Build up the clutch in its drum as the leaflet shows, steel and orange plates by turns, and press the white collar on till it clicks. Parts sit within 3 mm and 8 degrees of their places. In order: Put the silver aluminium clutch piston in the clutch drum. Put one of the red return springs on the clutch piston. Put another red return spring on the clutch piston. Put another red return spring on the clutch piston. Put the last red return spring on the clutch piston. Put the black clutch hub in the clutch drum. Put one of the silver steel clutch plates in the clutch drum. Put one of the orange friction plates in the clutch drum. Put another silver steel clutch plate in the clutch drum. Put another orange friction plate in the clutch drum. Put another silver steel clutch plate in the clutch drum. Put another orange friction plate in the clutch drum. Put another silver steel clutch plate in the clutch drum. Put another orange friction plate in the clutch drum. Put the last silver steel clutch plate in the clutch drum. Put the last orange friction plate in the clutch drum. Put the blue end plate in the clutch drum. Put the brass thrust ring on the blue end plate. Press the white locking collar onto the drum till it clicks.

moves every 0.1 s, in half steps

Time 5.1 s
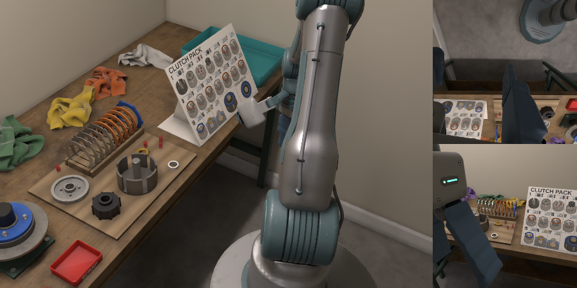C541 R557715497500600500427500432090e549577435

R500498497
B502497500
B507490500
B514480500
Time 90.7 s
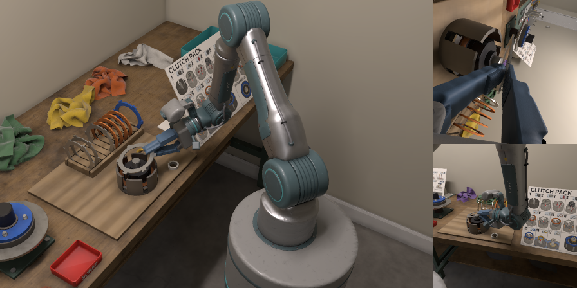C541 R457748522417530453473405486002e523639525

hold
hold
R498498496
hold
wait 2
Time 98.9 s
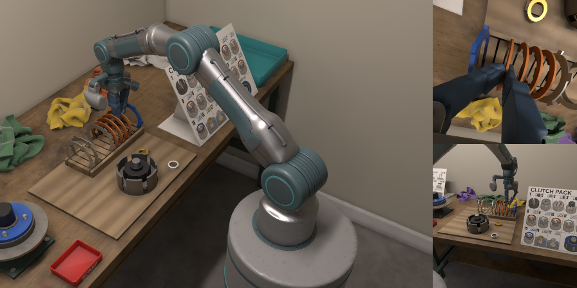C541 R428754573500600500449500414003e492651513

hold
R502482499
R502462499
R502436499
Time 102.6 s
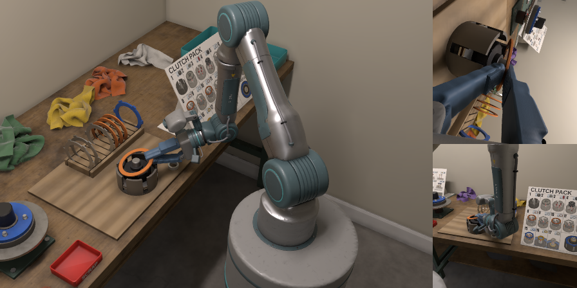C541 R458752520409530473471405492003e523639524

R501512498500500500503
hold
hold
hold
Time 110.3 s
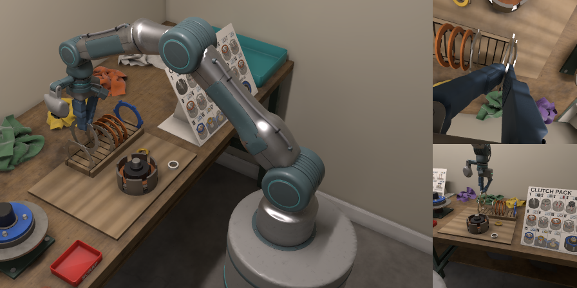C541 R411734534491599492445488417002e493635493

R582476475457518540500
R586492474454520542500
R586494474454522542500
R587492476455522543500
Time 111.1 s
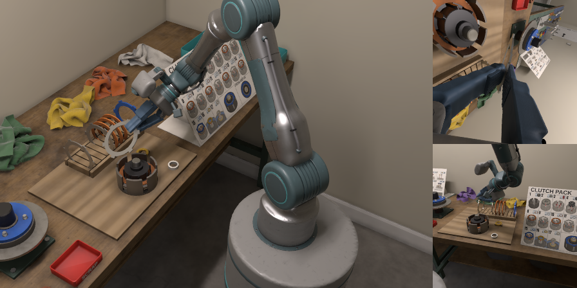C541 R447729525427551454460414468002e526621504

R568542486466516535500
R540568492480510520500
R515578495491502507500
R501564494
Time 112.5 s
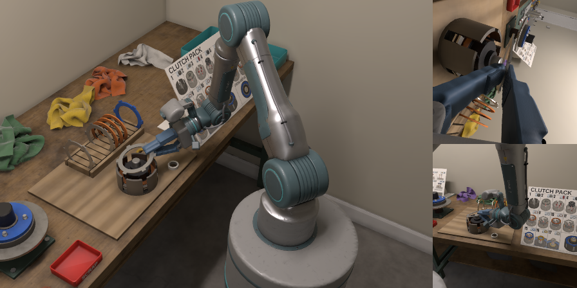C541 R457748522417530453473405486002e523638525

hold
hold
R500512500
R498524499
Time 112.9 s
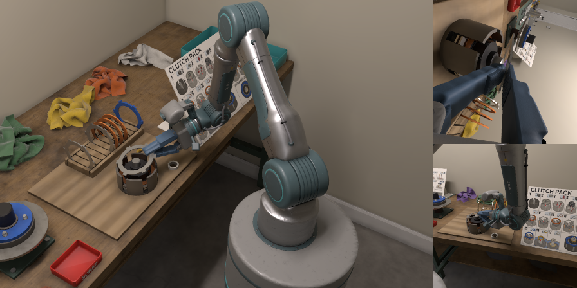C541 R457749522417530453473405486002e523639525

R498526499
R499522497500502500510
R501512498
hold
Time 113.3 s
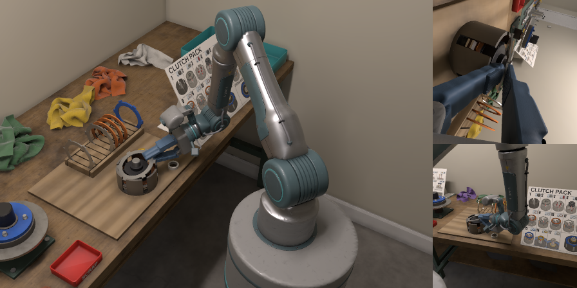C541 R456754522417530454473405486004e521643528

R501498498500500500504
R501504498501500498500
hold
hold
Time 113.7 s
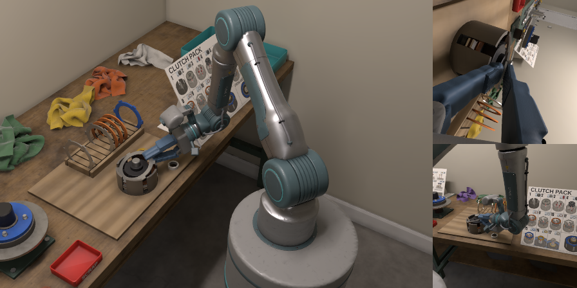C541 R456754522417530454473405486006e521643528

hold
hold
R512496502508500486500
R522496506518498469500
R516498500530498448500
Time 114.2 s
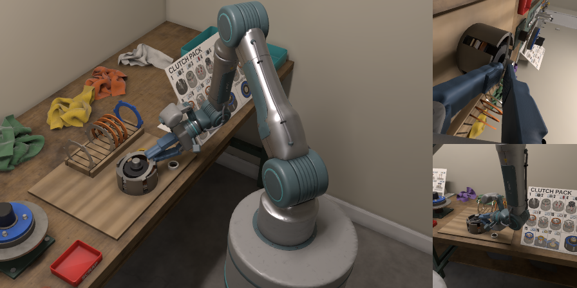C541 R459754523421542455463409480006e523637523

R503506495538500430500
R499512495542500423500
R503518499541500429500
R508518507533500447500
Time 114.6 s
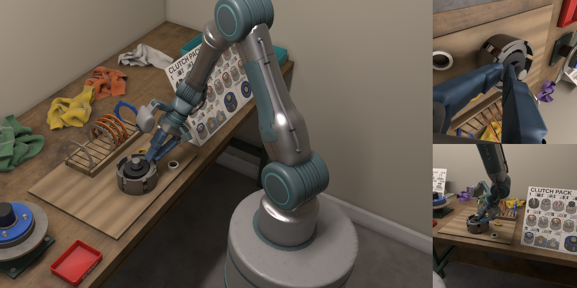C541 R460757523456586474425449459006e520621500

R511516509525500461500
R514514508518500469500
R513512505515500474500
R510508503512500479500
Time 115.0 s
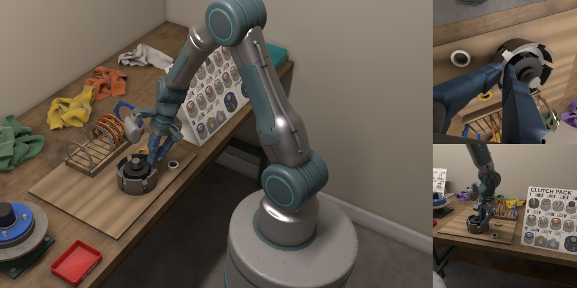C541 R462760525478597487415475453006e516620494

R506504501510500483500
hold
R503498499
hold
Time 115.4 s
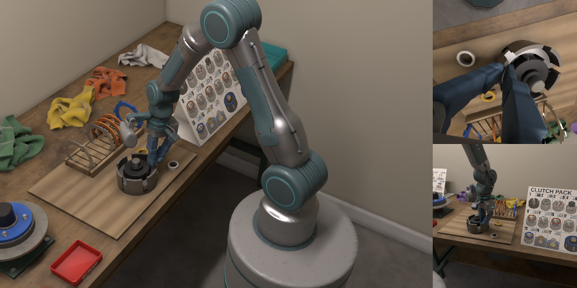C541 R462761525486599491414483452006e514621493

hold
R501482498505500491500
R499466497510500483500
R498460499
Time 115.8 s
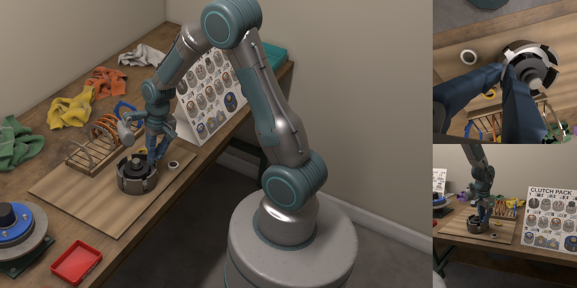C541 R462757525492600495413490452006e514619490

R498464503503500495506
R489454519501494498500
R472446533501488498500
R451456555501480498500
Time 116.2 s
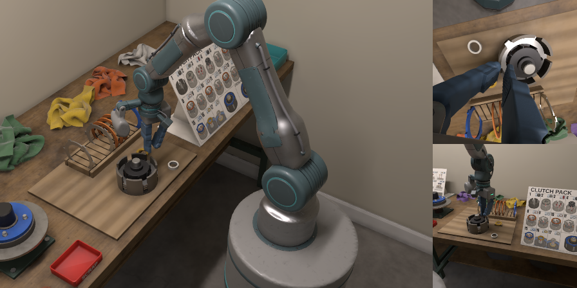C541 R458748529495600496415493448012e515618488

R433474573504472498500
R424488586504468498500
R422494586504468498500
R424498585504468498500
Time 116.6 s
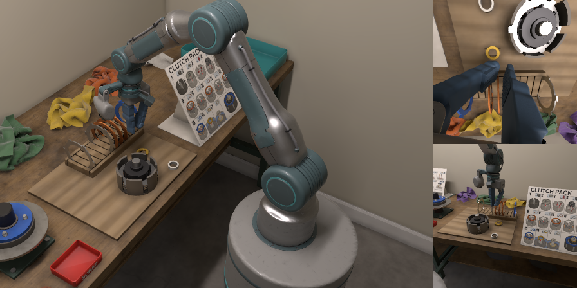C541 R442745547498600497429496430012e505628497

R425498583504470499500
R433498572504474499500
R446498558504478499500
R463498541503484500500
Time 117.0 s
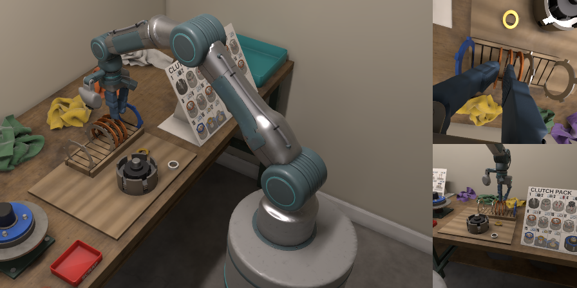C541 R428745563500600499445499417012e495642506

R477498527503490501500
R490498514503494501500
hold
hold
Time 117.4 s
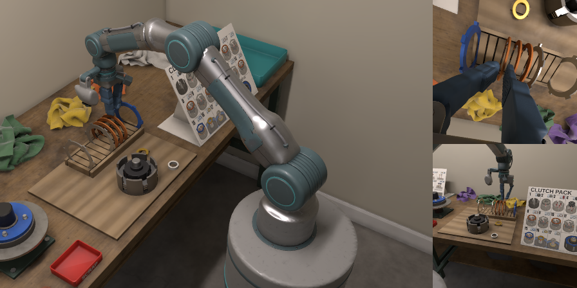C541 R424745567500600500449500414012e492647508

hold
hold
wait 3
R503508498
R503518498
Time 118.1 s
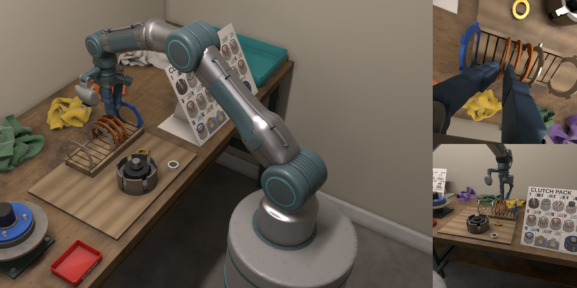C541 R424745567500600500449500414012e492647508

R502528499
R502530499
R503528498
R503522498
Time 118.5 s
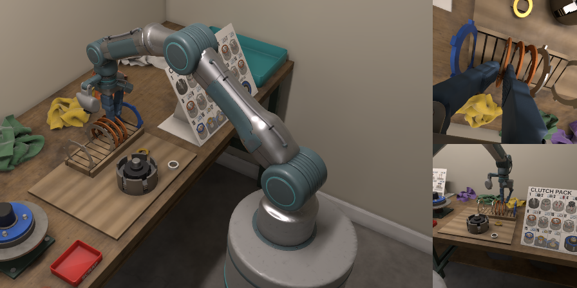C541 R425752567500600500449500414012e491649509

R505510504
R507500508
R507496508
hold
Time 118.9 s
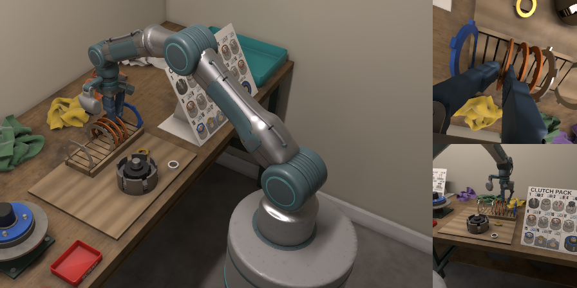C541 R425754568500600500449500414012e491650510

hold
R502498499500500500488
hold
hold
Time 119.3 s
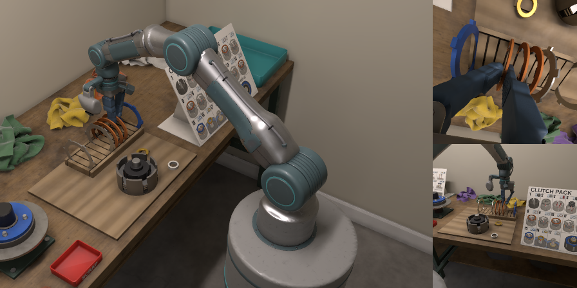C541 R425754568500600500449500414003e491650510

hold
hold
hold
R503480498
R503462498
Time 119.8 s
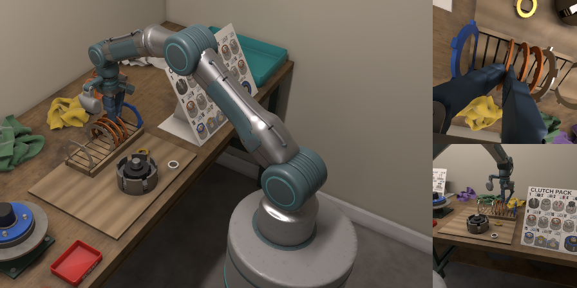C541 R425754568500600500449500414003e491650510

R502436499
R504420495497502502500
R516406477489508513500
R530408457480516526500
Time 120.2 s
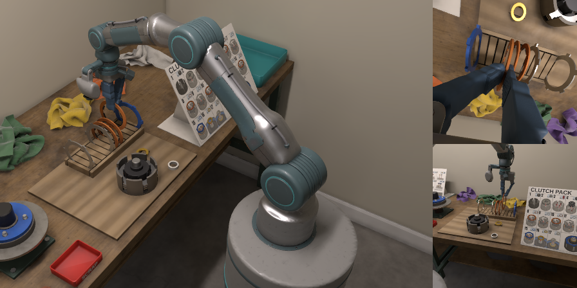C541 R426738566496600497447495415003e497642507

R543432436471524537500
R550466423462528545500
R552486416459528549500
R550490417460528548500
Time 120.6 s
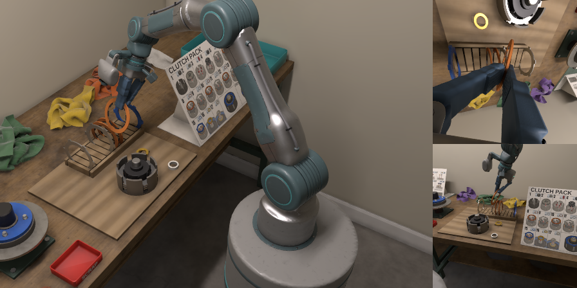C541 R436728550463590478439458433003e515624501

R552490421460530548500
R552490423460530548500
R553492424461530548500
R552500424462528547500
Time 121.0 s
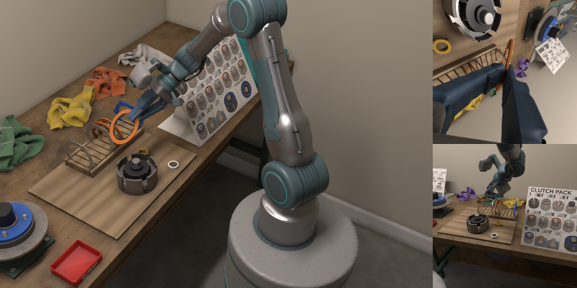C541 R448727534428562469448422464003e529617499

R551526430464528544500
R545552442468526540500
R529574464478518528500
R514582484489508513500
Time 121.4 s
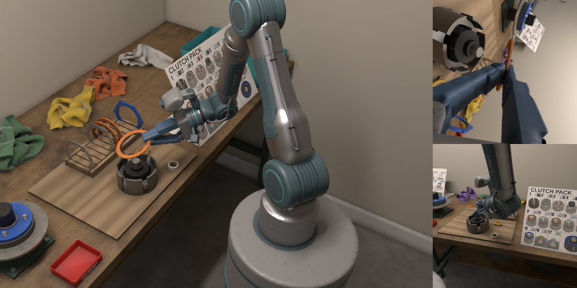C541 R457737521409532474469405491003e528626512

R505566491
R502540494
R501518496
hold
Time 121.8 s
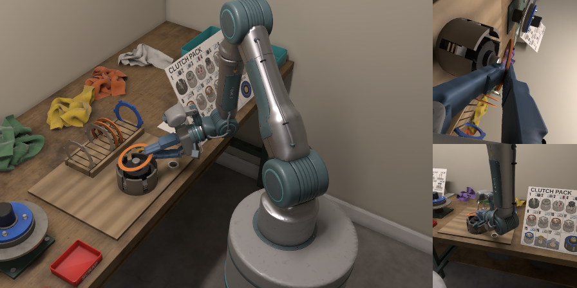C541 R457748520409530473471405493003e524635521

hold
hold
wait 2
R499498498
hold
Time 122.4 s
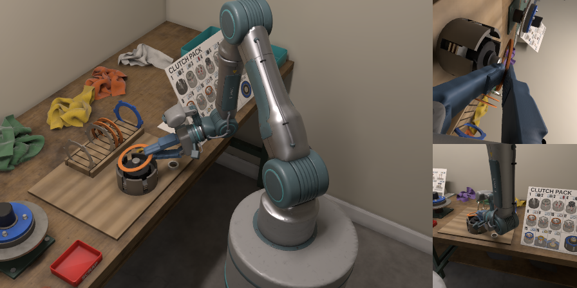C541 R457748520409531473470405492003e524635521

hold
hold
R503510497
R504522495
R501526496
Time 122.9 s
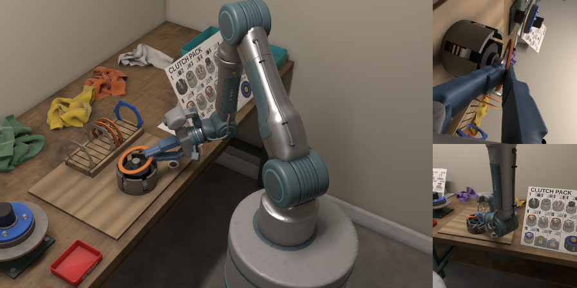C541 R457750520409531473470405492003e523637523

R501522496500500500510
R501512498500500500503
hold
hold
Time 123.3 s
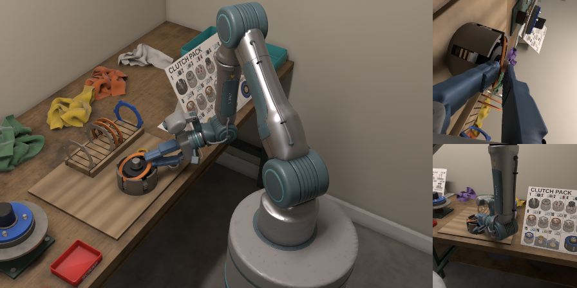C541 R457753520409530473471405492012e522639525

hold
hold
hold
R514496502507500485500
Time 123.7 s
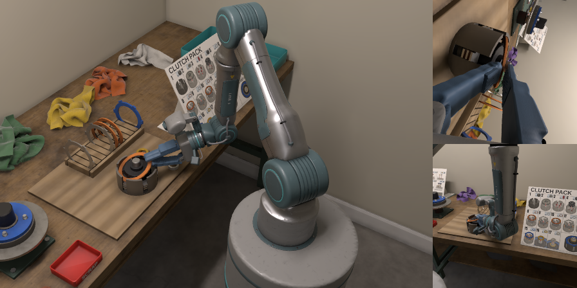C541 R457754520409531473470405493008e522640525

R524496505510500466500
R517500499515500442500
R504508495523498423500
R497510495523498425500
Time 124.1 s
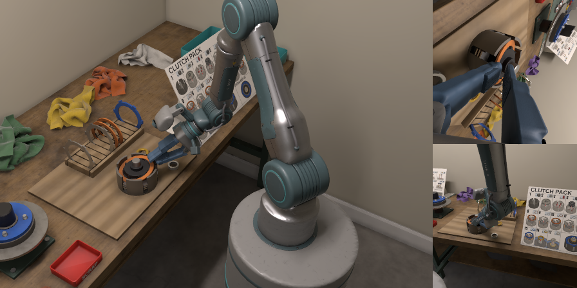C541 R461755520428566478436425482008e524623506

R500512500520500437500
R506516502517500447500
R510514503514500454500
R513514504512502462500
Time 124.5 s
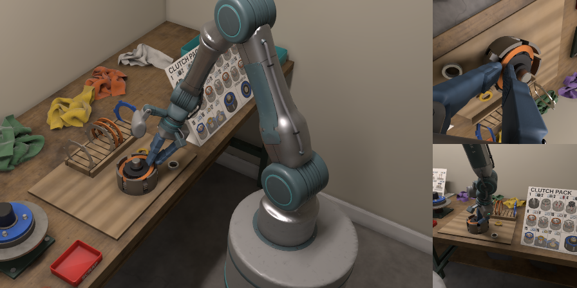C541 R461758521462591487412460475008e520617493

R518514503510502468500
R516512501508500473500
R512508502507500477500
R508504500505500483500
